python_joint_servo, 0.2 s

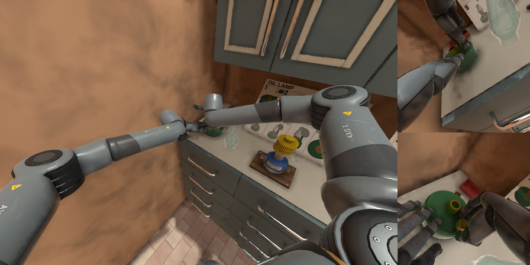R joints 85 64 -98 98 55 -75 111, 669 -282 72, 4 -3 -100, 67 -74 4, 31, tips 17 23 124, 26 70 125, 6 71 125, -13 40 67. L joints 77 23 -82 73 69 -35 19, 651 -144 27, 7 -9 -99, -58 81 -11, 29, tips 58 -103 74, 34 -144 95, 6 -153 101, -22 -144 97. Torso joints 650. Base. Head -16 41. Camera 128 -22 534, 73 -21 -66, -27 -96 0
right.servo_j([1.476, 1.119, -1.716, 1.718, 0.959, -1.301, 1.946])
right.gripper.move(0.031)
right.move_thumb(0.017, 0.023, 0.124)
right.move_index(0.026, 0.070, 0.125)
right.move_middle(0.006, 0.071, 0.125)
right.move_ring(-0.013, 0.040, 0.067)
left.servo_j([1.348, 0.397, -1.423, 1.277, 1.208, -0.617, 0.335])
left.gripper.move(0.029)
left.move_thumb(0.058, -0.103, 0.074)
left.move_index(0.034, -0.144, 0.095)
left.move_middle(0.006, -0.153, 0.101)
left.move_ring(-0.022, -0.144, 0.097)
torso.move(0.650)
base.move(0.000, 0.000, 0.000)
head.move(-0.277, 0.718)

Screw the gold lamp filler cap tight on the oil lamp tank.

right.servo_j([1.475, 1.100, -1.712, 1.693, 0.978, -1.317, 1.951])
right.gripper.move(0.021)
right.move_thumb(0.017, 0.027, 0.123)
right.move_index(0.026, 0.066, 0.125)
right.move_middle(0.006, 0.065, 0.125)
right.move_ring(-0.013, 0.040, 0.066)
left.servo_j([1.362, 0.362, -1.433, 1.220, 1.278, -0.667, 0.287])
left.gripper.move(0.014)
left.move_thumb(0.058, -0.104, 0.074)
left.move_index(0.033, -0.144, 0.095)
left.move_middle(0.005, -0.133, 0.118)
left.move_ring(-0.022, -0.145, 0.097)
